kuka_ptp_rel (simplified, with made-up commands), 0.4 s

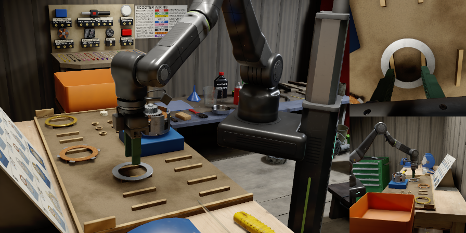R joints -80 52 66 0 62 29, 232 585 943, 0 0 -100, -77 63 0, 42. Torso joints 500. Base. Camera -251 1359 1357, 41 -86 -32, -90 -43 2

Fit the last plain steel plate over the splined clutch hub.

PTP_REL {A1 -0.02, A2 1.79, A3 0.66, A4 0.00, A5 -2.46, A6 0.01}
